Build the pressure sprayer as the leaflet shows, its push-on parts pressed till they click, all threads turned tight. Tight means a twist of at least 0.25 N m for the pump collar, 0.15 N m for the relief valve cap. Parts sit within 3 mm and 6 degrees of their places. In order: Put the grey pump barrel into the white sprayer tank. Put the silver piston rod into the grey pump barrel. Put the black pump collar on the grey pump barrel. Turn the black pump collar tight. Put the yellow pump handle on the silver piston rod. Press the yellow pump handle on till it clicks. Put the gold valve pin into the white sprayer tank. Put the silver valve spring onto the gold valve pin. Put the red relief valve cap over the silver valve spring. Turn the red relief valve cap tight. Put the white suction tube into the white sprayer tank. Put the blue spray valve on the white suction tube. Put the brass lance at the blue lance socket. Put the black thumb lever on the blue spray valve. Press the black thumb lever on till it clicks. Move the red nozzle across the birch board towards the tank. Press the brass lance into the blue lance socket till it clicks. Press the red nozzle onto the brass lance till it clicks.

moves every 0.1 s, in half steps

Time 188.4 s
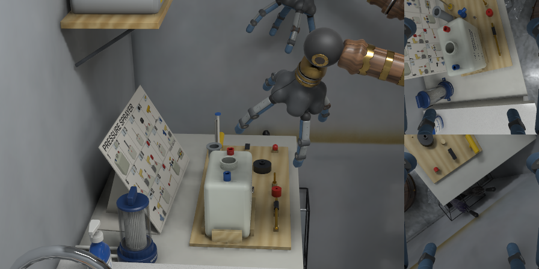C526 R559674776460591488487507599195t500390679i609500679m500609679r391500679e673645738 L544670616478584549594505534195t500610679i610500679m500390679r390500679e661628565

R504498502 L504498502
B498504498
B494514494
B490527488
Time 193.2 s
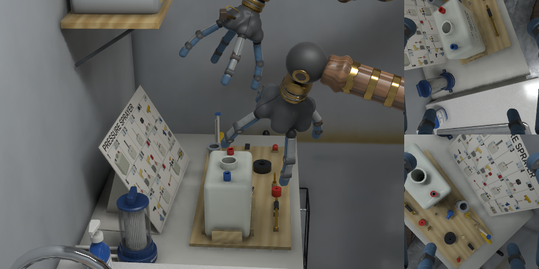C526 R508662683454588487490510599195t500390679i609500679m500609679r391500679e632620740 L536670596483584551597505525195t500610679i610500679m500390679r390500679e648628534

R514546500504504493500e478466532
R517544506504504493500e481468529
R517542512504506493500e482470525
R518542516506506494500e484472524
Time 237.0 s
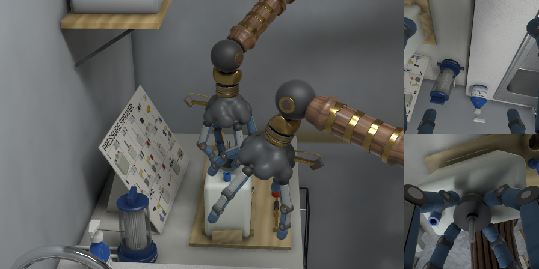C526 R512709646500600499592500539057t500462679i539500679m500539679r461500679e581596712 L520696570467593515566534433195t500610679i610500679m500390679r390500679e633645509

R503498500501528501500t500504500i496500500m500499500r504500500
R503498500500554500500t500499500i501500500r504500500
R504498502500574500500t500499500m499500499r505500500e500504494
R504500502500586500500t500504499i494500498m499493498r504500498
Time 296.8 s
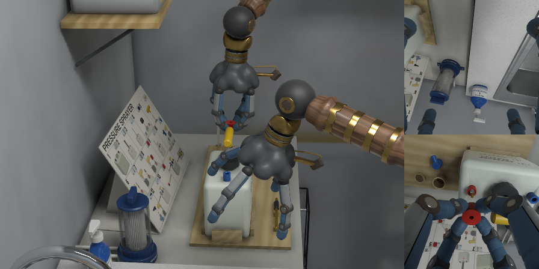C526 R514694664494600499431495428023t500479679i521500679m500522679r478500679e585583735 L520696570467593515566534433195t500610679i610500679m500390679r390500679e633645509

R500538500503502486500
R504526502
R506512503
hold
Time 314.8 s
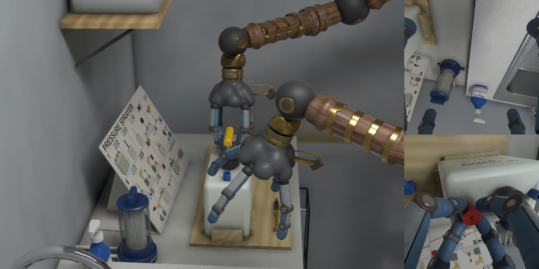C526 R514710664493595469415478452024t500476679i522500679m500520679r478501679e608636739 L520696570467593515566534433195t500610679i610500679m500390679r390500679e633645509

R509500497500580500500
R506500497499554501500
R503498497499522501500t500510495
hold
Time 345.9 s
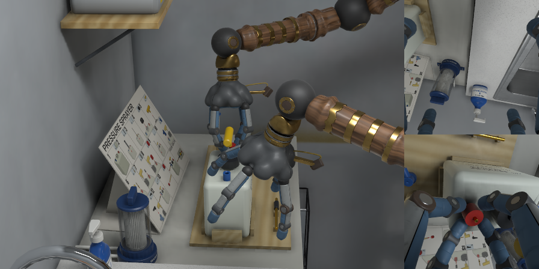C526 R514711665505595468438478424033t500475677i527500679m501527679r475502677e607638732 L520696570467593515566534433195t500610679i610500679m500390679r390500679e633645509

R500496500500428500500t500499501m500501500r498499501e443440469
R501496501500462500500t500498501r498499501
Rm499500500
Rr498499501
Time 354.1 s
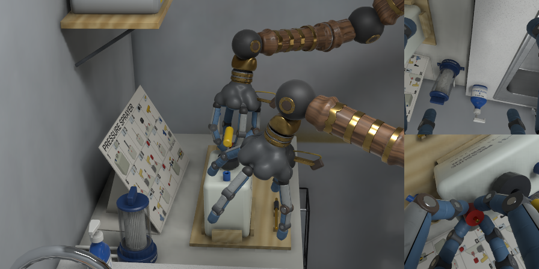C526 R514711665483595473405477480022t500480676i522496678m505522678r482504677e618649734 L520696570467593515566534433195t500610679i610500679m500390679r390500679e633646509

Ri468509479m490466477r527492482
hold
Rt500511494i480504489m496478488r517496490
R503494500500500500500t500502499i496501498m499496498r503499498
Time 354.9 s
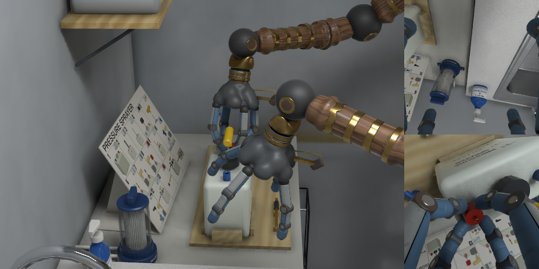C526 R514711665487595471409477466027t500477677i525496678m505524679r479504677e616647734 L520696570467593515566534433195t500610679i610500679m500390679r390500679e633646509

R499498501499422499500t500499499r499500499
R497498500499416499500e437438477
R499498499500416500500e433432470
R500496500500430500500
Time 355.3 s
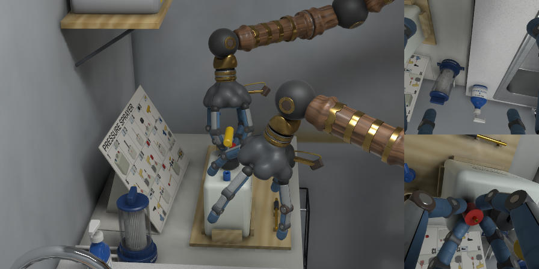C526 R514711665507595469445477420030t500476676i526496677m505526678r478504677e604635731 L520696570467593515566534433195t500610679i610500679m500390679r390500679e633646509

R501494501500462500500t500501500
R504496502
hold
hold
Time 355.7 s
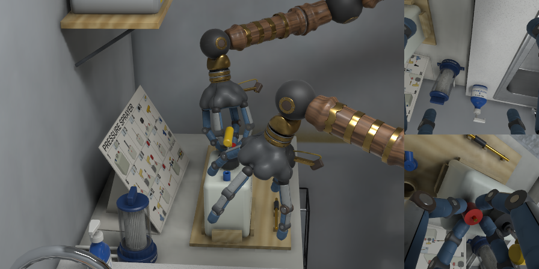C526 R514711665513595470459477411030t500477677i526496677m505526678r478504677e600631728 L520696570467593515566534433195t500610679i610500679m500390679r390500679e633646509

Rt500501500
Rt500497502i501504501m495499500r496496502
Rt500500502i498504501m495496500
R504500502500502500500t500496502m496496501r496496502
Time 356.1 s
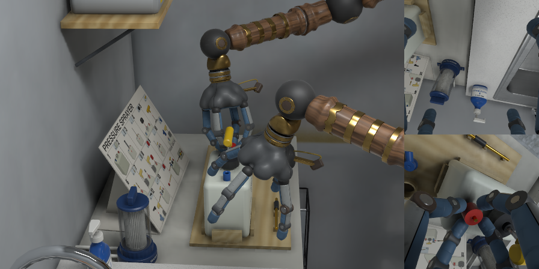C526 R514711665512595470459477412030t500476677i526498678m503526678r476503677e600631728 L520696570467593515566534433195t500610679i610500679m500390679r390500679e633646509

R506500503500506500500i496501501m498496501
R506498503499510501500i496501500m499501500
R506498503499528501500t500508497i491500495m500490494r509500496e514510517
R507500502500548500500t500517492i479500487m500477486r522500488
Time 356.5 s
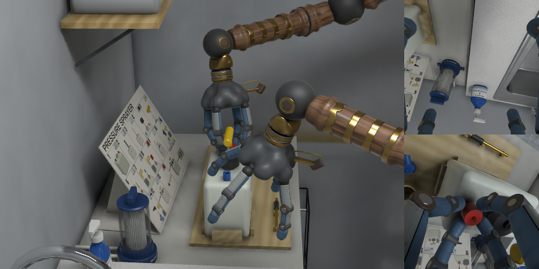C526 R514711665509595469449477417030t500474678i523499679m500524679r475500678e603633731 L520696570467593515566534433195t500610679i610500679m500390679r390500679e633645509

R507498502500568500500t500524487i469501479m500467478r532500480e548554515
R508496503500582500500t500519489r528499482
R507496502500584500500t500516490i472505482m495469480r525496484
R507494499500582503500t500517490i470508480m490466478r525492484
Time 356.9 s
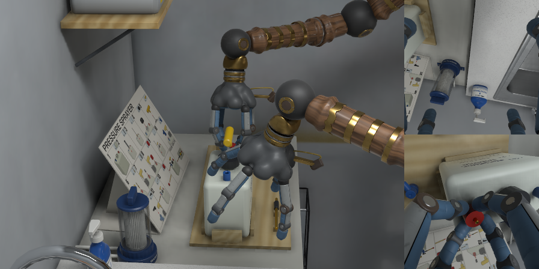C526 R514712665491595470413478456021t500481676i519493676m508522678r480507676e614645734 L520696570467593515566534433195t500610679i610500679m500390679r390500679e633646509

R506494500499560501500i473511482m488467478r526488483
R504494502499526501500i476514484m485468478r527485482
Ri477516485m483468479r528483482
Ri477517485r528482481
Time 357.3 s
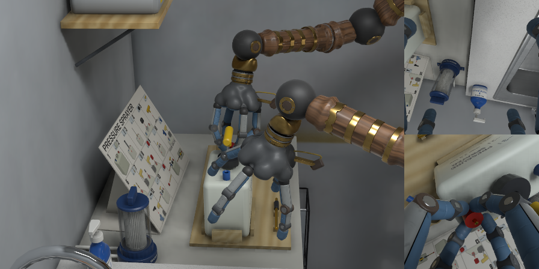C526 R514712665483595473405477480020t500481675i517492675m509521678r479509676e619650733 L520696570467593515566534433195t500610679i610500679m500390679r390500679e633646509

Ri477518485m481468478r528481480
Rt501516491i477520485r529481480
Rt501516491i477521485m480467477
Rt501513492i480516487m485471481r525487483
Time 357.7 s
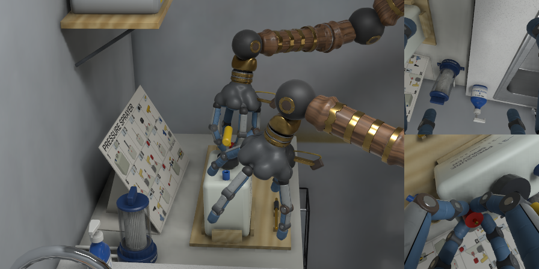C526 R514711665483595473405477479021t500481676i518493675m509522678r479505676e618650733 L520696570467593515566534433195t500610679i610500679m500390679r390500679e633646509

R503496503497502500500t500505497i492504496m496489494r510496495
R503496503497498500500t500499500i500499500m501500500r500501500
R503494503500488500500t500499500i501500500m500501500r499500500
R501496501500474500500t500498500i501501500m499501500r498500500
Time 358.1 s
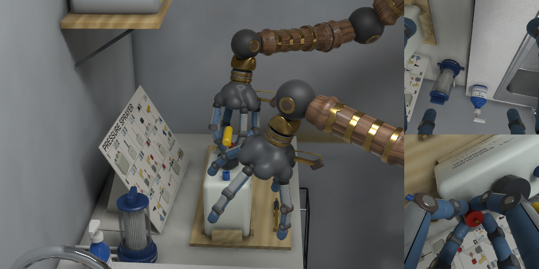C526 R514711665485595472406477475025t500480676i520491676m511524679r478507677e618649734 L520696570467593515566534433195t500610679i610500679m500390679r390500679e633646509

R500496503500450500500t500498500i501501499m498501499r498499500
R500494503499432499500t500494500i505502499m498505499r495499500
R499484501499448499500t500492501i508505500m495508499r493497501
R501474501t500493502i510505502m493507500r493496502
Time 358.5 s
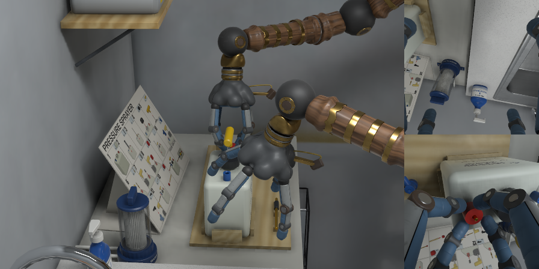C526 R514710665497595468423478441034t500474676i525493676m508528678r474505677e611642733 L520696570467593515566534433195t500610679i610500679m500390679r390500679e633646509

R506468503500498503500t500495502i509507503m493504501r495496502
R505466509501502504500t500497502i504504502r497497501
R505474523505504509500
R502482540512506516500i499500500m499500500e516500532
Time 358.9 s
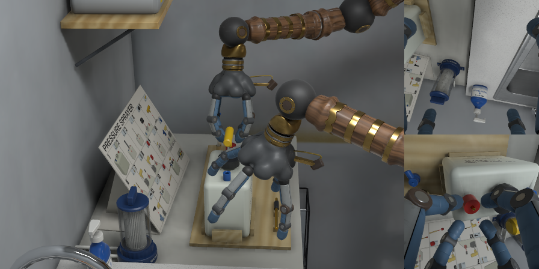C526 R514704667495595469423476440043t500469678i533500679m501532679r469501679e612642737 L520696570467593515566534433195t500610679i610500679m500390679r390500679e633645509

R500488552516508523500i499500500
R500490561516510526500
R500492566518512527500
R500494572518512527500
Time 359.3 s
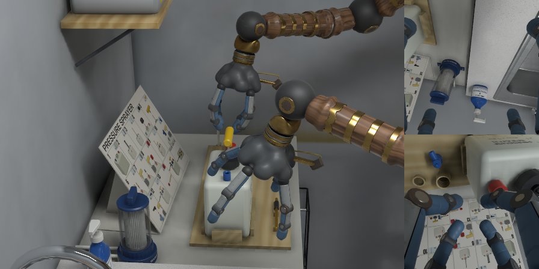C526 R513701681474595484424469443044t500469679i532500679m500532679r468501679e621645745 L520696570467593515566534433195t500610679i610500679m500390679r390500679e633645509

R497496583516514523500
R495498593514516514500e533506532
R491500600510514502500e511488531
R488502600506512489500e487472524
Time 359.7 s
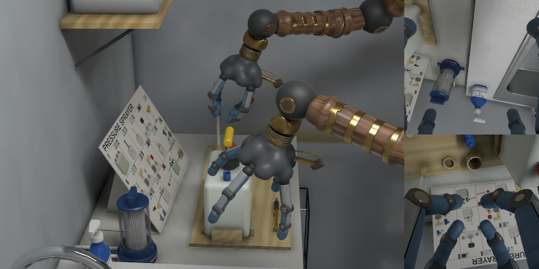C526 R511701701463593497422466447044t500469679i532500679m500532679r468501679e629647753 L520696570467593515566535433195t500610679i610500679m500390679r390500679e633646509

R485506594502512476500
R485508586501510469500
R488510575501508466500
R490514568501508466500
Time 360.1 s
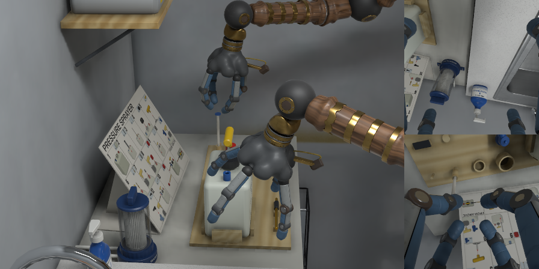C526 R508704721483599499413485453044t500469679i532500679m500532679r468500679e619637754 L520696570467593515566534433195t500610679i610500679m500390679r390500679e633646509

R495522552501506472500
R496528537502504479500
R500528520503502489500
R503522506
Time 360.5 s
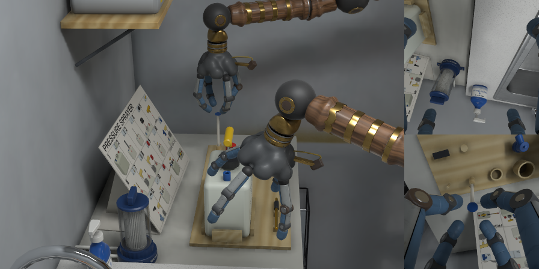C526 R507710729500600500410500456044t500469679i532500679m500532679r468500679e609630748 L520696570467593515566534433195t500610679i610500679m500390679r390500679e633645509

R504514502
hold
R504498502500500500500
R503498500
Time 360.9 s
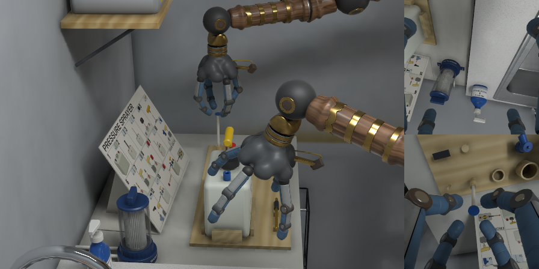C526 R507712729500600500410500456044t500469679i532500679m500532679r468500679e609631748 L520696570467593515566534433195t500610679i610500679m500390679r390500679e633645509

hold
Rt500502500i498500500m500498500r502500500
R503506500t500505500i496500500m500495500r504500500
R503516500t500505500i496500500
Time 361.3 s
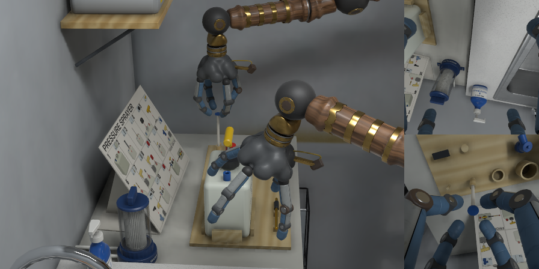C526 R506713729500600500410500456040t500470679i530500679m500530679r470501679e609631747 L520696570467593515566534433195t500610679i610500679m500390679r390500679e633646509

R503522497t500505500i495500500m500495500r505499500
R501522499499500501500t500505500i495500500m500495500r505499500
R501520499t500505500i495500500m500495500r505500500
R504514499t500505500i495500500m500495500r505500500
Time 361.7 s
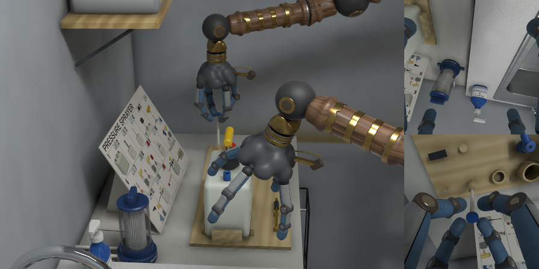C526 R506718729500600500410500456028t500477679i525500679m500525679r475500679e609632745 L520696570467593515566534433195t500610679i610500679m500390679r390500679e633646509

R504506499500500500500t500505500i495500500m500495500r505500500
Rt500505500i495500500m500495500r505500500
Rt500505500i495500500m500495500r505500500
Rt500505500i495500500m500494500r505500500
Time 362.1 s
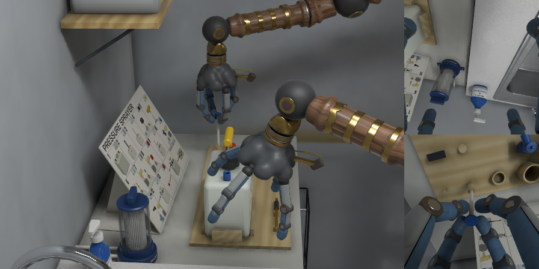C526 R506719729500600500410500456016t500483679i520500679m500519679r481500679e609632744 L520696570467593515566534433195t500610679i610500679m500390679r390500679e633646509

Rt500505500i495500500m500494500r505500500
Rt500505500i494500500m500494500r506500500
Rt500506500i494500500m500494500r506500500
Rt500506499i494500499m500494499r506500499
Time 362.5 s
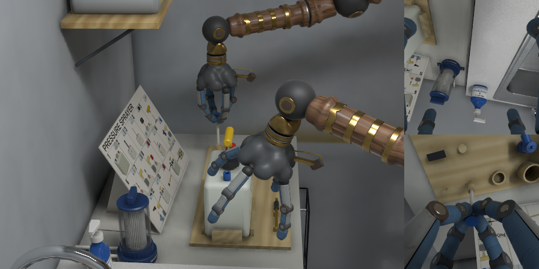C526 R506719729500600500410500456005t500488680i514500680m500513680r486500680e609632744 L520696570467593515566534433195t500610679i610500679m500390679r390500679e633646509

Rt500500499i493500499m500499499r507500499
Rt500502499i497500499m500496498r503500499
Rt500507497i493500496m500490495r507500496
Rt500512495i488500492m500485492r512500492
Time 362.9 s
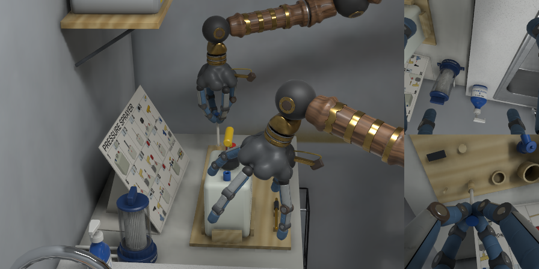C526 R506719729500600500410500456004t500489680i512500680m500513680r488500680e609632745 L520696570467593515566534433195t500610679i610500679m500390679r390500679e633646509

Rt500513492i483500489m500481489r517500489
Ri484500490r516500490
Rt500512493
Ri485500491
R504496502
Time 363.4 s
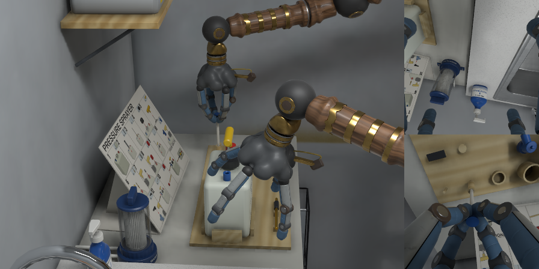C526 R506719729500600500410500456002t500491679i511500679m500512680r489500679e609632745 L520696570467593515566534433195t500610679i610500679m500390679r390500679e633646509

hold
hold
hold
R503490500
R503480500
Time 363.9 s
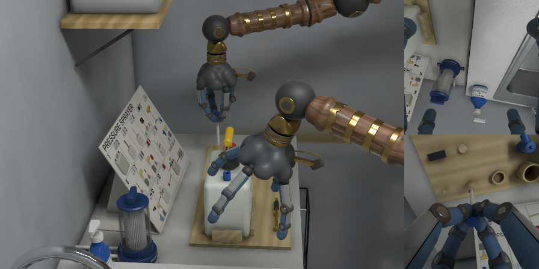C526 R506717729500600500410500456002t500491679i511500679m500512680r489500679e609632745 L520696570467593515566534433195t500610679i610500679m500390679r390500679e633646509

R504468502e496484510
R506460500
R504454502
R503454500
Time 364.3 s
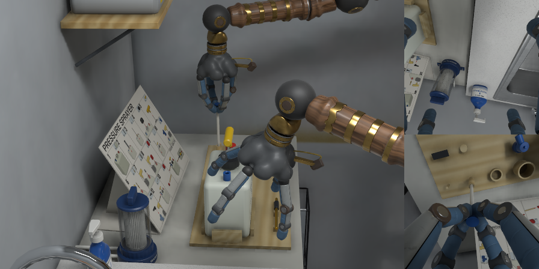C526 R506709729500600500410500456002t500491679i511500679m500512680r489500679e609630748 L520696570467593515566534433195t500610679i610500679m500390679r390500679e633645509

R501454501
R506456500
R523462495
R540468487499498499500
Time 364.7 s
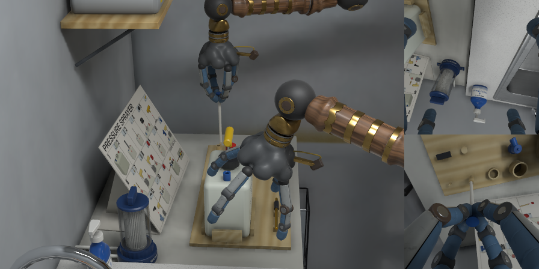C526 R509700728500600500410500456002t500491679i511500679m500512680r489500679e611629751 L520696570467593515566534433195t500610679i610500679m500390679r390500679e633645509

R552464470r515501491e525512523
R556456455500496500500e521510519
R555452436e514510506
R549452421499494499500e500508492
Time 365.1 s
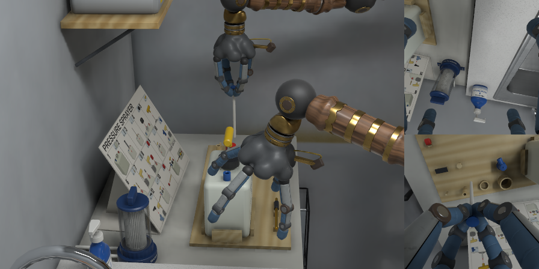C526 R520691716499600500411499454002t500491679i511500679m500512680r489500679e617632756 L520696570467593515566534433195t500610679i610500679m500390679r390500679e633645509

R540454412e489504483
R533456407500494497500
R526458406500492497500e467478479
R522458404499492499500e456450492
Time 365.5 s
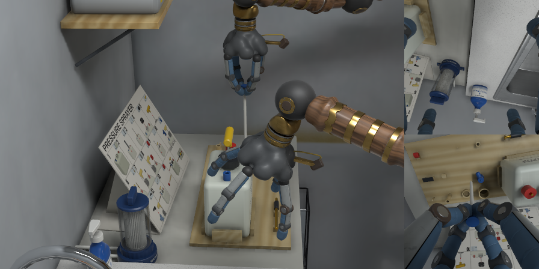C526 R526681696500600500414500449002t500491679i511500679m500512680r489500679e613632752 L520696570467593515566534433195t500610679i610500679m500390679r390500679e633646509

R518460403499494499500e452444488
R517462401499494499500e451456469
R511462398499494499500e449450463
R505464398497492500500e447452456
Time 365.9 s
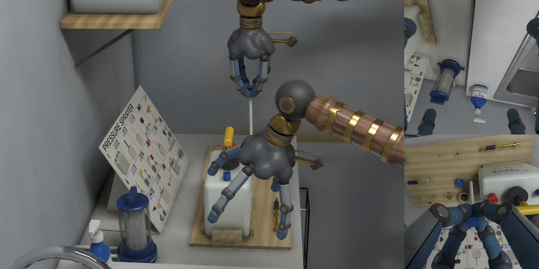C526 R529674677500600500416500446002t500491679i511500679m500512680r489500679e603620748 L520696570467593515566534433195t500610679i610500679m500390679r390500679e633645509

R500466401497492500500e451468439
R497468401499494499500e455476430
R493470399499494499500e455472421
R485474401499494501500e458472418
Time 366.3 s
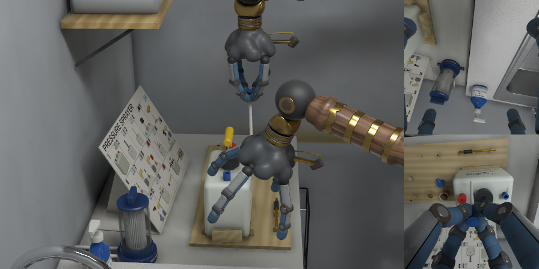C526 R526667651501600500419501441002t500491679i511500679m500512680r489500679e593614733 L520696570467593515566534433195t500610679i610500679m500390679r390500679e633645509

R477478403499494501500e461470413
R468482409499494501500e464470407
R458490424e471470412
R450500442499498501500e479474420
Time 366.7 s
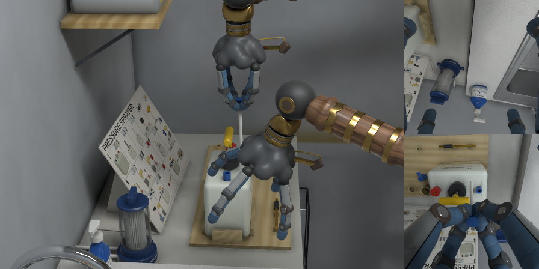C526 R518664633502600500421501438002t500491679i511500679m500512680r489500679e585607714 L520696570467593515566534433195t500610679i610500679m500390679r390500679e633645509

R451508469499498501500e485476437
R458514488498498504500
R475516499498498504500
R493518504
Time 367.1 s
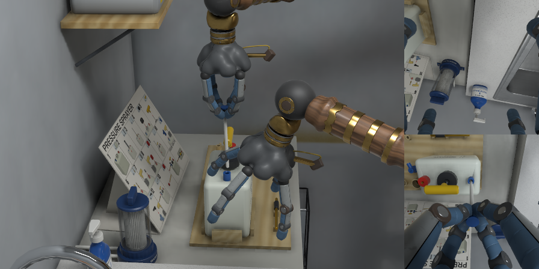C526 R509668629502600499422501437002t500491679i511500679m500512680r489500679e583604704 L520696570467593515566534433195t500610679i610500679m500390679r390500679e633646509

R501512504i486501491r515502491
hold
hold
R507504502498500504500m499481488
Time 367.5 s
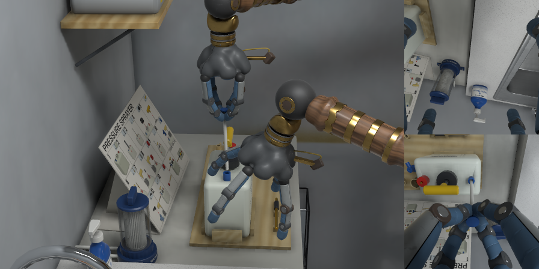C526 R509669629500600499422500437002t500491679i511500679m500513680r489501679e583605704 L520696570467593515566534433195t500610679i610500679m500390679r390500679e633646509

R513512502498500507500
R511514503
R507514504
R504522502
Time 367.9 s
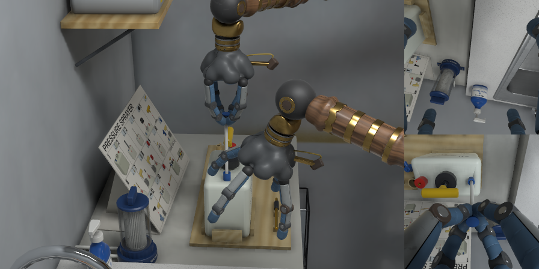C526 R510673630498600498422497437002t500491679i511500679m500513680r489501679e584608707 L520696570467593515566534433195t500610679i610500679m500390679r390500679e633646509

R503532500
R503544500
R504556502
R504570502e507524485
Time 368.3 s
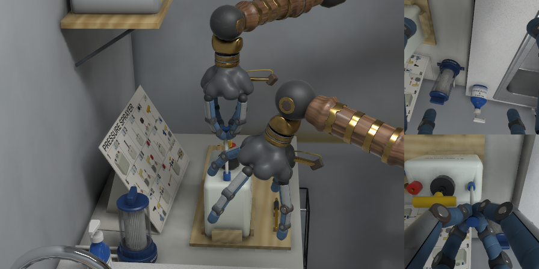C526 R510684630498600499422498437002t500491679i511500679m500513680r489501679e586612705 L520696570467593515566534433195t500610679i610500679m500390679r390500679e633646509

R504576502e508524482
R504574502
R506568500
R503556500
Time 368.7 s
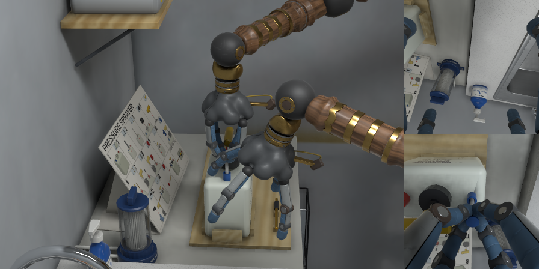C526 R511701630498600499422498437002t500491679i511500679m500513680r489501679e588618702 L520696570467593515566534433195t500610679i610500679m500390679r390500679e633646509

R504546502
R504532502
R504522502
R504510502
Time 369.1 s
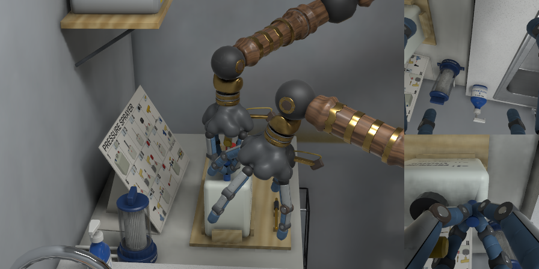C526 R511708630498600498422498437002t500491679i511500679m500513680r489501679e589622700 L520696570467593515566534433195t500610679i610500679m500390679r390500679e633646509

R503502500
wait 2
Rt500506497i493501497m500490495r508501496
R503500500t500501500i499500500m500499500r501500500
Rt500499500i501500500m500501500r499500500
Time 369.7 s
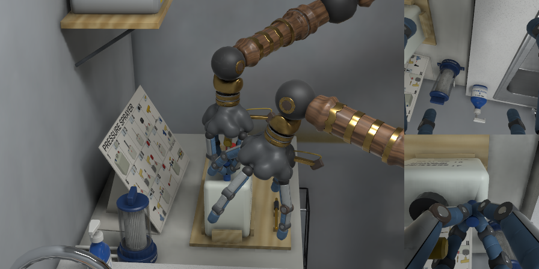C526 R510708630498600498422497437003t500490680i511500679m500513680r488501680e589622700 L520696570467593515566534433195t500610679i610500679m500390679r390500679e633646509

R504502502t500499499i502500499m500501499r499500499
R504504502t500498499i503500500m500502499r498500499
R504506502t500497499i504500500m500502499r498500499
R504508502t500490499i511500501m500508499r492500499
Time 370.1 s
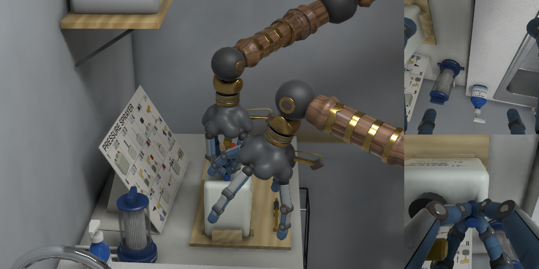C526 R510708630498600498422497437008t500488679i512500677m500515680r486500679e590622700 L520696570467593515566534433195t500610679i610500679m500390679r390500679e633646509

Rt500486500i519500502m500512500r487500500
R504494502t500483500i528500502m500516500r483500500
R504476499t500483500i529500502m500517500r482500501
R503452500t500487500i514500501e489476505
